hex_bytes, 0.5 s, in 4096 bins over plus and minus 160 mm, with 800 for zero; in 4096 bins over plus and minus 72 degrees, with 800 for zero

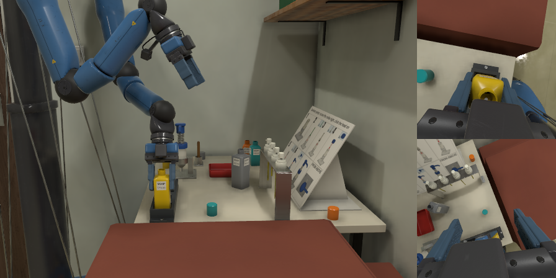R -36 70 1027, 49 87 -8, -16 0 -99, 94. L -137 370 1039, 2 89 -45, -100 0 -3, 48. Base. Camera 466, 0 22 98, 100 1 0

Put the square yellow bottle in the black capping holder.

8008008008008008000007AE7FF8A58008008008AE800800800
